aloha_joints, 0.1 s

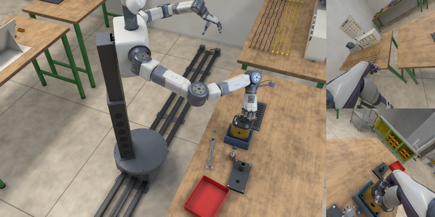R joints 76 45 -75 63 47 -110 119, 616 -481 184, 1 0 -100, -30 -95 0, 6, tips 15 32 124, 15 62 126, 6 43 74, -10 40 66, -21 40 59. L joints 69 45 -53 108 52 -93 49, 591 205 297, 0 0 -100, -100 0 0, 96, tips 15 12 123, 21 -106 124, 4 -106 125, -13 -107 122, -28 -104 102. Torso joints 816. Base. Camera 10 -1438 1372, 9 68 -73, 99 -17 -3
[1.206, 0.777, -0.917, 1.889, 0.901, -1.619, 0.859, 1.00, 0.015, 0.012, 0.123, 0.021, -0.106, 0.124, 0.004, -0.106, 0.125, -0.013, -0.107, 0.122, -0.028, -0.104, 0.102, 1.330, 0.779, -1.303, 1.094, 0.815, -1.917, 2.072, 0.06, 0.015, 0.032, 0.124, 0.015, 0.062, 0.126, 0.006, 0.043, 0.074, -0.010, 0.040, 0.066, -0.021, 0.040, 0.059, 0.816, 0.000, 0.000, 0.000]

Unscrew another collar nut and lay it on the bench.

[1.205, 0.779, -0.916, 1.889, 0.902, -1.618, 0.859, 1.00, 0.015, 0.012, 0.123, 0.021, -0.106, 0.124, 0.004, -0.106, 0.125, -0.013, -0.107, 0.122, -0.028, -0.104, 0.102, 1.335, 0.719, -1.283, 0.981, 0.823, -1.977, 2.149, 0.00, 0.015, 0.036, 0.123, 0.016, 0.054, 0.124, 0.006, 0.044, 0.074, -0.010, 0.040, 0.066, -0.021, 0.040, 0.059, 0.816, 0.000, 0.000, 0.000]
